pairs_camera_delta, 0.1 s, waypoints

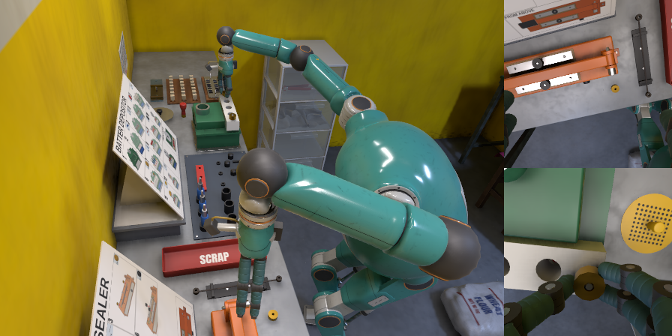R -110 -317 1518, -5 77 64, -36 -61 70, 17, tips 0 -18 145, 12 17 146, -12 15 147. L -1 189 659, -7 77 63, 8 -63 78, 126, tips 0 75 145, 12 -74 147, -12 -74 147. Base. Camera 862, 7 -77 -63

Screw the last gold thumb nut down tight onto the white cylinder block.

R: position x=-3 y=+2 z=+1 rotation rx=-1.6 ry=+22.2 rz=+18.6 grip=-15 thumb thumb_x=+0 thumb_y=+13 thumb_z=-5 index index_x=+0 index_y=-9 index_z=-3 middle middle_x=+0 middle_y=-8 middle_z=-2 | L: position x=-1 y=+0 z=+0
